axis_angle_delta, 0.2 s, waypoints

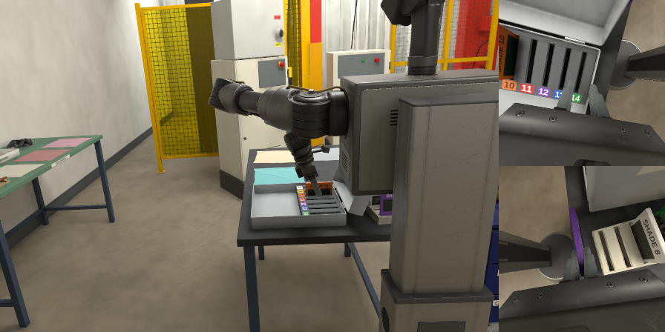R 346 -86 123, -4 57 -82, 100 7 0, 9. L 409 202 130, 1 -34 -94, -100 -1 0, 28. Base. Camera -895 367 662, 95 6 -31, 4 -100 -6

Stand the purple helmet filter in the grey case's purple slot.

right position: -3.7 2.1 -1.2; rotation: 0.00 0.01 -1.00 1.5; gripper: 0.6
left position: -4.9 -1.4 -0.8; rotation: -0.07 1.00 0.00 0.4
base: 0.0 0.0 0.0
